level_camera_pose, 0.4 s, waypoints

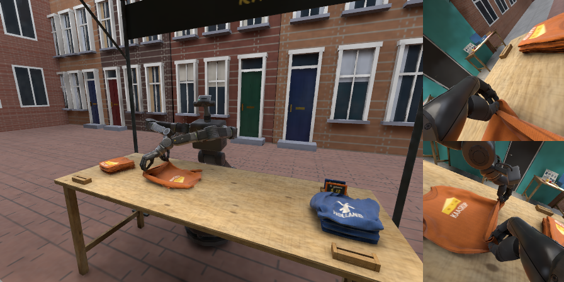R -342 468 1418, 24 95 -18, -51 -4 -86, 0, tips 16 46 121, 21 59 126, 4 56 123, -12 53 121, -28 56 109. L -437 467 1213, -23 97 -10, 88 25 39, 0, tips 17 -44 122, 22 -59 125, 4 -57 125, -12 -53 121, -27 -55 109. Base. Camera 545, 0 22 98, 100 0 0
R415617604524595482449496414000t500500500i500500500m500500500r500500500l500500500 L391617553477597490588525539000t500500500i500500500m500500500r500500500l500500500 B500500500

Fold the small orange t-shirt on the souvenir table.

R408624608527594481446499416000t502513494i499486495m500499500r500501500l500501500 L384624557477597490589525537000t500485493i499513495m500504498r500499500l500499500
